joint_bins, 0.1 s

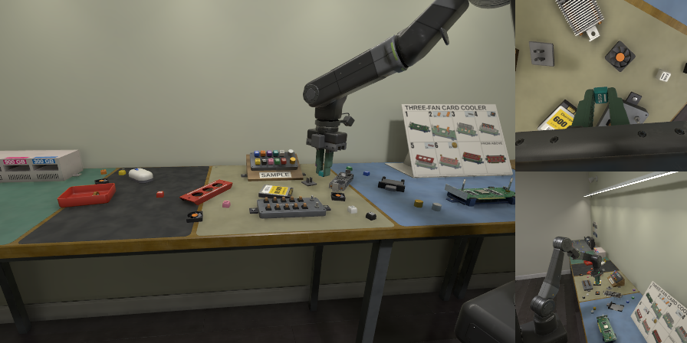R joints -25 38 77 0 65 102, 569 161 86, 0 -1 -100, -97 -23 0, 18. Torso joints 354. Base. Camera -33 616 323, 88 -35 -31, -37 -93 1

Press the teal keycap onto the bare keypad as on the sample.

120 129 126 128 129 150 30 128 128 128 128
